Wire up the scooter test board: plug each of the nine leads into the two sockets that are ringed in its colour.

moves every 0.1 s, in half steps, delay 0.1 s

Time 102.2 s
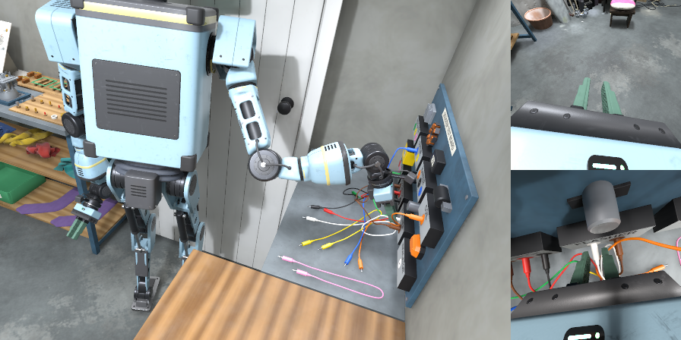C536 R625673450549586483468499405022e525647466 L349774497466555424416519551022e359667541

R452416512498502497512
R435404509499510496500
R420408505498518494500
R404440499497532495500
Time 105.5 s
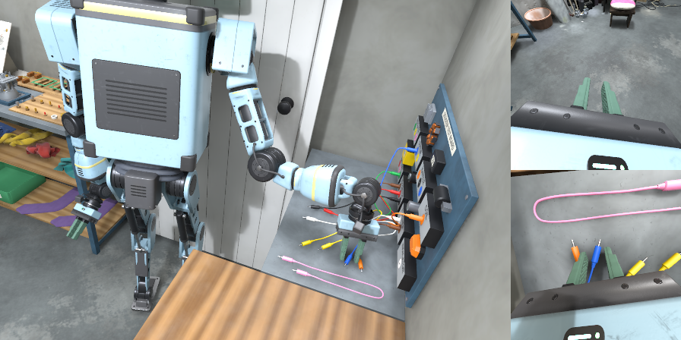C536 R591697424494595470401498515023e528653477 L349774497466555424416519551022e359667541

hold
hold
hold
hold
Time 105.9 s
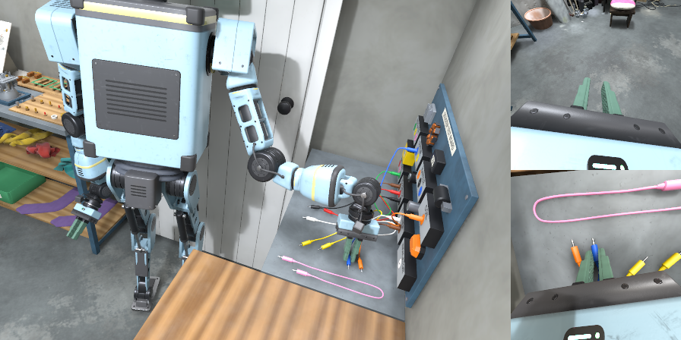C536 R591697424494595470401498515010e528653477 L349774497466555424416519551022e359667541

hold
R501484502
R506466501500496500500
R522460507497484500500
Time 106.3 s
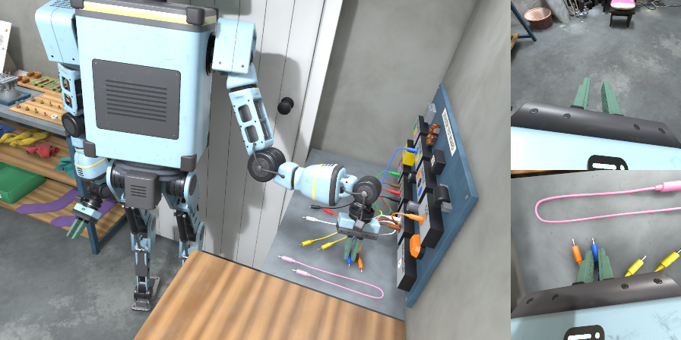C536 R592693424494595469401498514010e528653477 L349774497466555424416519551022e359667541

R536466513496472501500
R545468522493462500500
R547466528492458499500
R537456532492458499500
